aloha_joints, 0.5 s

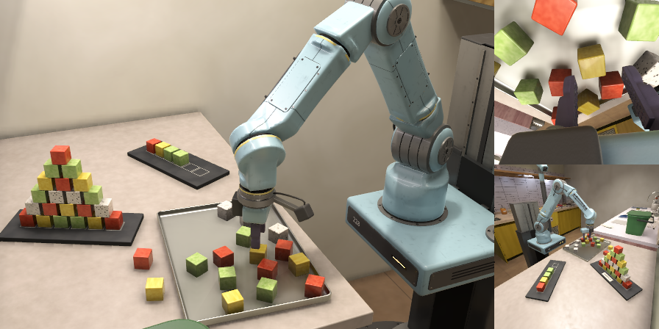R joints -24 30 -9 104 -8 54 30, 534 148 943, 0 0 -100, -54 -84 0, 46. Torso joints 490. Base. Camera 865 959 1543, -32 -83 -45, -93 36 0
[-0.417, 0.530, -0.155, 1.816, -0.144, 0.934, 0.531, 0.64, 0.490, 0.000, 0.000, 0.000]

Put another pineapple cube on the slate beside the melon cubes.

[-0.414, 0.534, -0.149, 1.817, -0.145, 0.927, 0.519, 0.64, 0.490, 0.000, 0.000, 0.000]
